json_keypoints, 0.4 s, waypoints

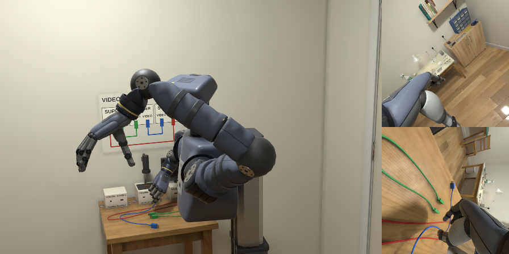R 203 -595 70, 56 -26 -79, 11 96 -24, 12, tips 15 28 124, 15 66 126, 6 44 74, -10 40 66, -21 39 60. L 337 402 548, 0 0 -100, -100 0 0, 96, tips 15 12 123, 21 -106 124, 4 -106 125, -13 -107 122, -28 -104 102. Base. Camera 254 1545 880, -11 -97 -21, -99 12 -3
{"right": {"points": [135.8, -563.7, 164.6, 201.5, -610.3, 74.2, 205.0, -579.3, 66.5], "thumb": [15.3, 27.7, 124.0], "index": [15.1, 65.9, 125.7], "middle": [6.5, 43.7, 74.0], "ring": [-10.0, 40.4, 65.9], "little": [-21.1, 39.4, 59.6]}, "left": {"points": [336.9, 402.2, 668.5, 279.0, 402.2, 548.4, 395.0, 402.3, 548.5], "thumb": [15.0, 12.0, 123.1], "index": [21.1, -105.6, 124.2], "middle": [4.0, -106.2, 125.3], "ring": [-12.6, -106.9, 121.5], "little": [-28.2, -104.4, 102.2]}, "base": [0.0, 0.0, 0.000]}

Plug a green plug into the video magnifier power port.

{"right": {"points": [111.0, -587.0, 131.7, 202.5, -584.1, 52.3, 197.6, -551.5, 54.8], "thumb": [15.3, 27.8, 124.0], "index": [15.5, 65.8, 124.9], "middle": [6.4, 43.7, 74.2], "ring": [-10.1, 40.7, 65.9], "little": [-21.6, 39.1, 59.1]}, "left": {"points": [337.3, 402.0, 668.6, 279.5, 401.9, 548.6, 395.5, 402.1, 548.7]}}
